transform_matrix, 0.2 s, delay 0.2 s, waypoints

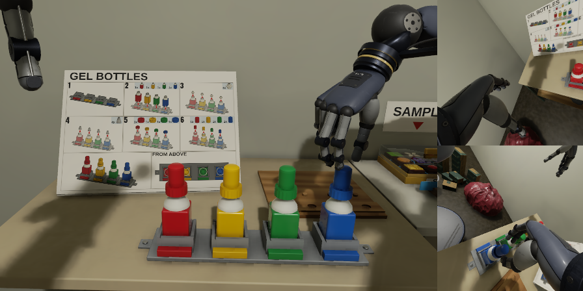R 378 -192 172, 0 0 -100, 27 96 0, 38, tips 15 21 124, 24 73 125, 6 73 126, -10 40 66, -21 39 59. L 523 227 323, 0 0 -100, -100 0 0, 96, tips 15 12 123, 21 -106 124, 4 -106 125, -13 -107 122, -28 -104 102. Base. Camera 201 323 351, 62 -72 -31, -75 -66 2
right matrix: -0.962 0.275 -0.001 0.378 0.275 0.962 0.001 -0.192 0.001 0.001 -1.000 0.172; gripper: 0.038; thumb: 0.015 0.021 0.124; index: 0.024 0.073 0.125; middle: 0.006 0.073 0.126; ring: -0.010 0.040 0.066; little: -0.021 0.039 0.059
left matrix: 0.000 -1.000 0.000 0.523 -1.000 0.000 0.000 0.227 0.000 0.000 -1.000 0.323; gripper: 0.096; thumb: 0.015 0.012 0.123; index: 0.021 -0.106 0.124; middle: 0.004 -0.106 0.125; ring: -0.013 -0.107 0.122; little: -0.028 -0.104 0.102
base: 0.000 0.000 0.000

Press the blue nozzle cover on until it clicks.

right matrix: -0.960 0.282 -0.002 0.378 0.282 0.960 -0.003 -0.192 0.002 -0.003 -1.000 0.171; gripper: 0.021; thumb: 0.015 0.029 0.124; index: 0.024 0.064 0.125; middle: 0.006 0.063 0.126
left matrix: 0.000 -1.000 0.000 0.522 -1.000 0.000 0.000 0.227 0.000 0.000 -1.000 0.323
base: 0.000 0.000 0.001
